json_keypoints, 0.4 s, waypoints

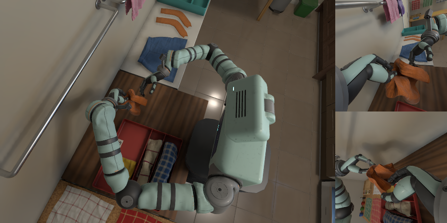R 466 -81 278, -12 99 5, 79 13 -60, 33, tips 13 17 104, 18 62 105, 4 62 105. L 534 -11 295, -36 -30 -88, -64 77 0, 0, tips 19 -43 101, 17 -52 105, 4 -28 98. Base. Camera 315 278 1024, 4 -38 -92, -95 -31 8
{"right": {"points": [480.3, -199.7, 272.1, 444.6, -84.1, 293.5, 486.4, -77.4, 261.9], "thumb": [12.7, 16.8, 104.2], "index": [17.8, 62.2, 105.2], "middle": [3.5, 62.2, 105.2]}, "left": {"points": [576.8, 25.5, 401.5, 527.2, -3.1, 295.5, 540.0, -18.4, 295.5], "thumb": [18.6, -43.0, 100.8], "index": [16.5, -52.5, 105.3], "middle": [4.3, -28.2, 98.2]}, "base": [0.0, 0.0, 0.000]}

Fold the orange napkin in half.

{"right": {"points": [480.6, -193.8, 272.3, 444.9, -78.2, 293.8, 486.6, -71.5, 261.9], "thumb": [12.9, 16.7, 104.3], "index": [17.8, 62.1, 105.0], "middle": [3.6, 62.4, 105.4]}, "left": {"points": [576.8, 26.0, 401.3, 527.4, -2.8, 295.3, 540.3, -18.1, 295.3], "thumb": [18.6, -67.2, 84.1], "index": [16.6, -26.9, 92.8], "middle": [4.7, -28.1, 97.0]}, "base": [-0.2, 0.0, 0.000]}
